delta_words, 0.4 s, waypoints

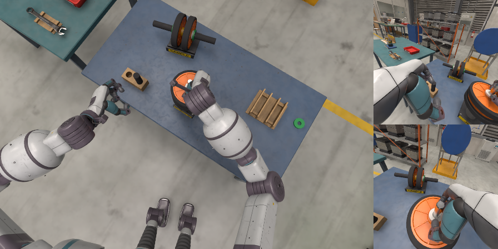R 6 923 333, -34 94 5, 55 16 82, 19, tips 25 31 134, 26 85 135, 8 55 78. L -254 854 266, 57 80 21, 35 0 -94, 29, tips 24 -24 133, 24 -92 135, 8 -54 93. Camera 1154, -1 98 18, 100 1 0

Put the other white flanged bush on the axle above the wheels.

R right 0 open 1t500499500i500501500m500500500 L right 0 open 1t500500501i500500500m500500500
